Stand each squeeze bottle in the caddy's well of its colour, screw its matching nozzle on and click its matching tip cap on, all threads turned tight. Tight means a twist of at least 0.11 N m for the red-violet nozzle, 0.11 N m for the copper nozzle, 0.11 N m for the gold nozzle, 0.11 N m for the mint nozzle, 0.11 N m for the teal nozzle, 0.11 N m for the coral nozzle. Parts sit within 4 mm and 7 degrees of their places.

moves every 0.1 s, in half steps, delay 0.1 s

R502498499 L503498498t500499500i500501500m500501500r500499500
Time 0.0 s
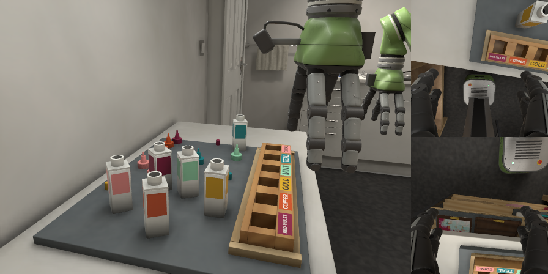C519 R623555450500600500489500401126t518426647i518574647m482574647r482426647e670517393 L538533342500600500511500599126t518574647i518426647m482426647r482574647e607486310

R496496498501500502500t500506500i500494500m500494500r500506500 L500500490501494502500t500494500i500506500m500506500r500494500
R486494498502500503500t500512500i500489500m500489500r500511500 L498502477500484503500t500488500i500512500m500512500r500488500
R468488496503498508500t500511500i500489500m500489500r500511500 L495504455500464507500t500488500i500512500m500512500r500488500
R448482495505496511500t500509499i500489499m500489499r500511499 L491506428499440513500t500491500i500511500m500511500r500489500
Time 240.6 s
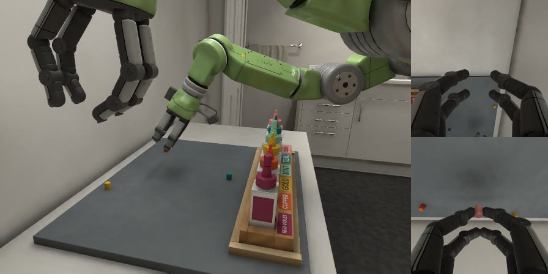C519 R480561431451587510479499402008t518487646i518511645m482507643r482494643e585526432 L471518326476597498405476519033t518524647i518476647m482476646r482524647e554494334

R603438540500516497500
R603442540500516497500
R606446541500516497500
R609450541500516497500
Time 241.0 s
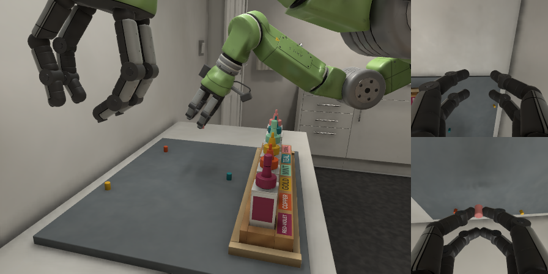C519 R498550438453587514470499405008t518487646i518511645m482507643r482494643e596528434 L471518326476597498405476519033t518524647i518476647m482476646r482524647e554494334

R612454544500518497500
R612456544501518499500
R613460542501516499500
R613466542500516497500
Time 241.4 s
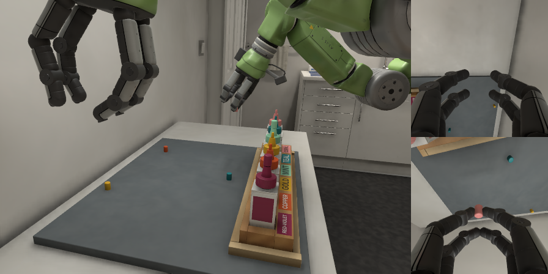C519 R521540447454587519459499409008t518487646i518511645m482507643r482494643e611529435 L471518326476597498405476519033t518524647i518476647m482476646r482524647e554494334

R610474542500516497500e586484502 Le499502501
R603484540501516499500
R585500533501512499500
R563516523501508499500
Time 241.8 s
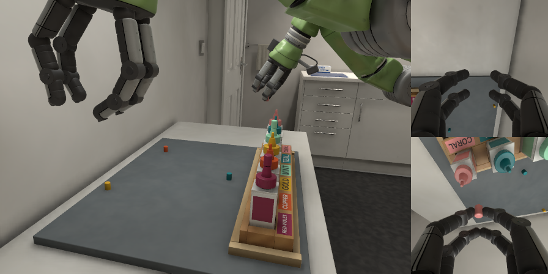C519 R543536455457587524450499414008t518487646i518511645m482507643r482494643e630527436 L471518326476597498405476519033t518524647i518476647m482476646r482524647e554494334

R536522515
R514524506
R504516502499502499500
hold
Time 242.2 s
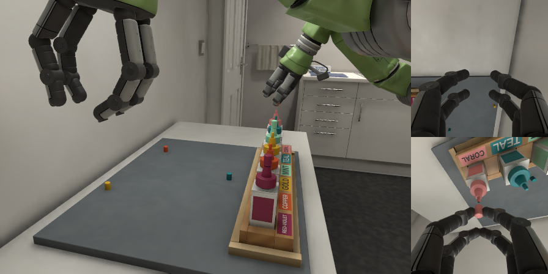C519 R549540458458587525448499415008t518487646i518511645m482507643r482494643e638529435 L471518326475597498405476519033t518524647i518476647m482476646r482524647e553494334

hold
hold
R503504500
R503508500
R501512501
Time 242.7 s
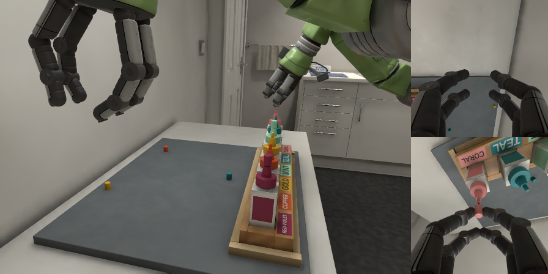C519 R549541458458587525447499415008t518487646i518511645m482507643r482494643e638530435 L471518326475597498405476519033t518524647i518476647m482476646r482524647e554494334

R501516501499500501500
R503516500
R503512500
R503510500
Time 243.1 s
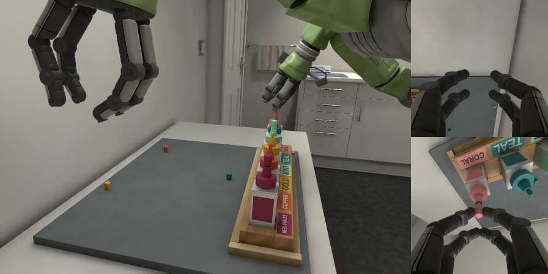C519 R549544458458587525447498415008t518487646i518511645m482507643r482494643e640532435 L471518326475597498405476519033t518524647i518476647m482476646r482524647e554494334

R503508500
hold
Ri500489496
hold
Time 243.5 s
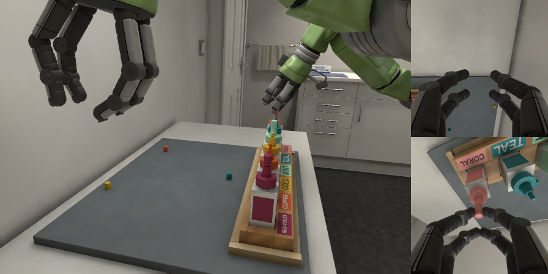C519 R549545458458587525447498415008t518487646i518511645m482507643r482494643e640532435 L471518326475597498405476519033t518524647i518476647m482476646r482524647e554494334

R501502501
Rt500506498i500492497m500496499r500504499
R503502500500498500500t500502499i500497499m500499499r500501499
Rt500499500i500501500m500501500r500499500
